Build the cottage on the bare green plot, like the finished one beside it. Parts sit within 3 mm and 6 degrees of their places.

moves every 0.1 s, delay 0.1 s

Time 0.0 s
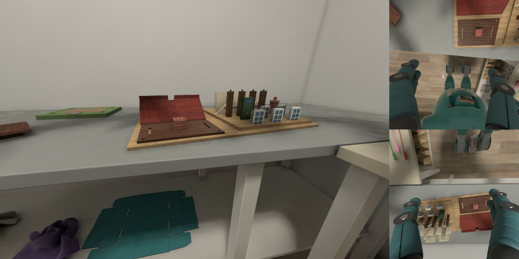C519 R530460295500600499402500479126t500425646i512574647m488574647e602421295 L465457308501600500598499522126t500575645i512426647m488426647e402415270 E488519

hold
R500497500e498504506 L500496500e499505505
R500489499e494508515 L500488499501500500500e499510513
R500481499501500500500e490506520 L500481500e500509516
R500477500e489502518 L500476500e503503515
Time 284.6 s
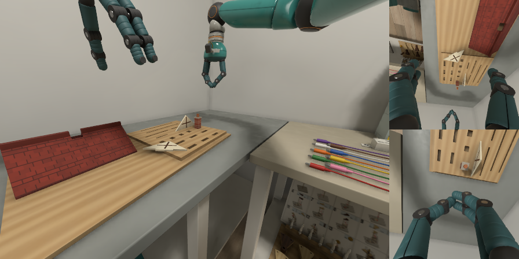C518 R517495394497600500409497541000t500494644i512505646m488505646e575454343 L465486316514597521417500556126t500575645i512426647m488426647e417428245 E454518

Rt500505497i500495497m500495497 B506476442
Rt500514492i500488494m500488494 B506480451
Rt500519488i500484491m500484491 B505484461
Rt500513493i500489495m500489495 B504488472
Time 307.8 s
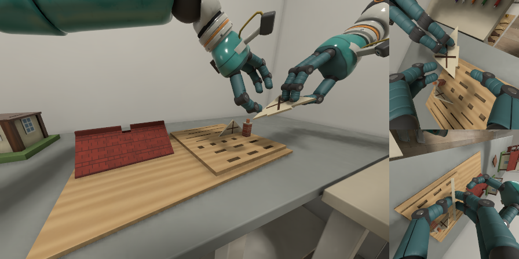C518 R552503323429569488432428489000t500491645i512507646m488507646e629450268 L537504326569571512457554427059t500539637i512462638m488462638e424472294 E491518

B506520540
B506523546
B507527552
Rt500522488 B508530557
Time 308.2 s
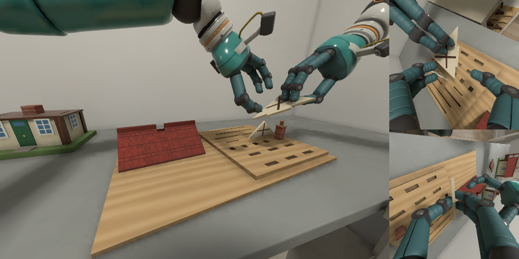C518 R552503323429569488432428489000t500491645i512507646m488507646e628450269 L537504326569571512457554427059t500539637i512462638m488462638e422472293 E491518

B508532562
B508534567
B508535570
B508537572
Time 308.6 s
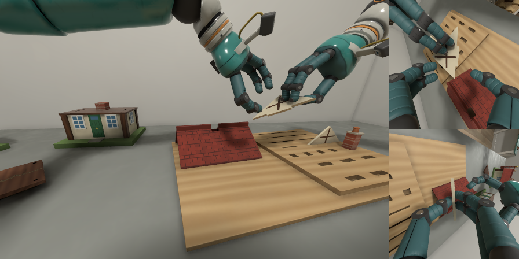C518 R552503323429569488432428489000t500491645i512507646m488507646e627450270 L537504326569571512457554427059t500539637i512462638m488462638e422472293 E491518

B509538574
B509538575
B509539575
B509539574
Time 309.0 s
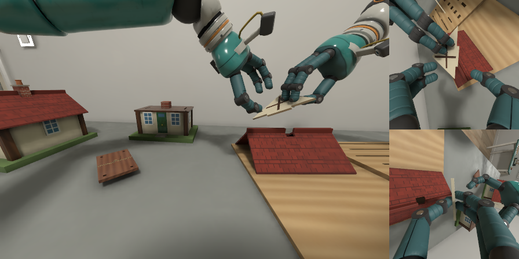C518 R552503323429569488432428489000t500491645i512507646m488507646e627450270 L537504326569571512457554427059t500539637i512462638m488462638e421472292 E491518

B509538573
B509536572
B508535569
B508533565
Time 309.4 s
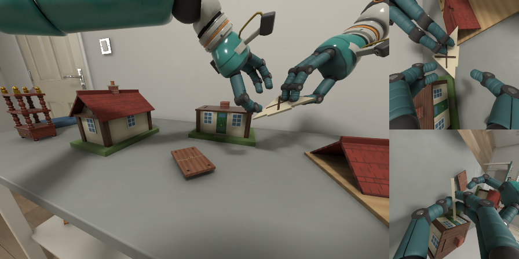C518 R552503323429569488432428489000t500491645i512507646m488507646e628450270 L537504326569571512457554427059t500539637i512462638m488462638e422472293 E491518

B507531560
B507528555
B507525550
B506522544
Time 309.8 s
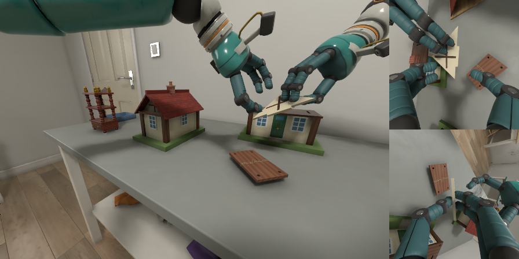C517 R552503323429569488432428489000t500491645i512507646m488507646e629450269 L537504326569571512457554427059t500539637i512462638m488462638e423473293 E491518

B505519537
B504516531
B503512524
B503508516
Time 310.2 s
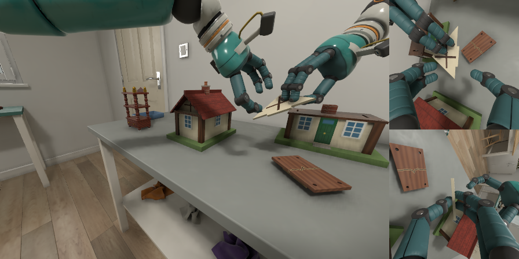C517 R552503323429569488432428489000t500491645i512507646m488507646e630450267 L537504326569571512457554427059t500539637i512462638m488462638e425473294 E491518

B502504508
hold
hold
hold
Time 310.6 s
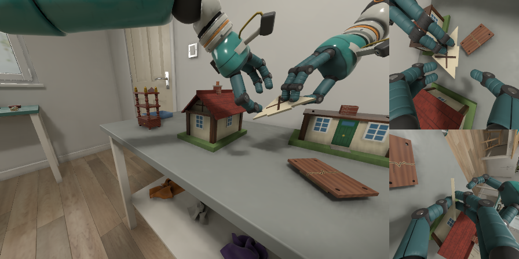C517 R552503323429569488432428489000t500491645i512507646m488507646e631450266 L537504326569571512457554427059t500539637i512462638m488462638e426472295 E491518

hold
hold
E492500
E468500
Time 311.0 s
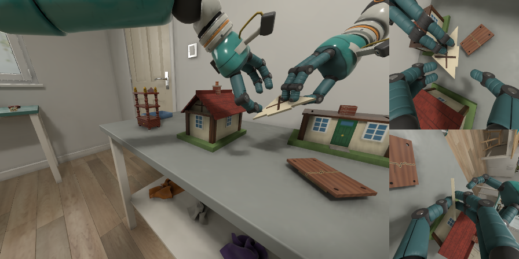C517 R552503323429569488432428489000t500491645i512507646m488507646e631450267 L537504326569571512457554427059t500539637i512462638m488462638e426472295 E491518

E435500
E406500
E391500
E394500
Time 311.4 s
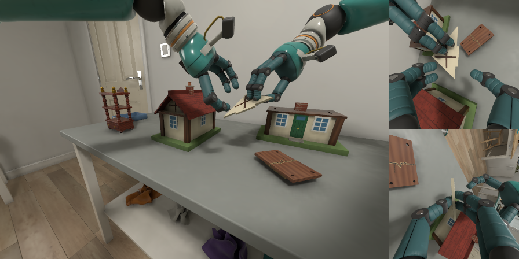C517 R523503334435569468438428470000t500491645i512507646m488507646e615450302 L508504332563571531479554418059t500539637i512462638m488462638e410472271 E475518

E416500
hold
hold
hold
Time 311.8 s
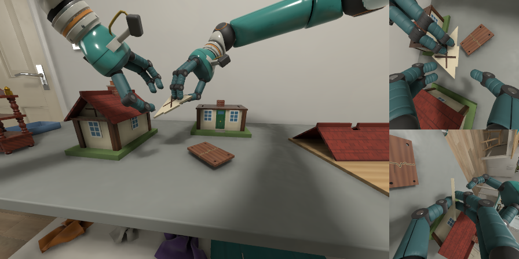C517 R486503335449569448451428451000t500491645i512507646m488507646e583450336 L472504329549571550508554416059t500539637i512462638m488462638e401472239 E455518

hold
hold
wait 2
R501500504502502500500
R503500508505504500500
